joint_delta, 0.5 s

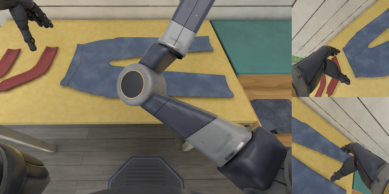R joints -44 88 50 84 -61 -98 -28, 567 -127 1001, 0 0 -100, 100 0 0, 96, tips 15 -12 123, 21 106 124, 4 106 125, -13 107 122, -28 104 102. L joints 67 93 -51 97 79 -96 27, 481 329 1015, 0 0 -100, -100 0 0, 96, tips 15 12 123, 21 -106 124, 4 -106 125, -13 -107 122, -28 -104 102. Torso joints 416. Base. Head 0 58. Camera 96 4 1263, 53 0 -85, 0 -100 0

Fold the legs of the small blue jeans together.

R499500499502499498499500 L502500502502501499500500 B523492504 E499500
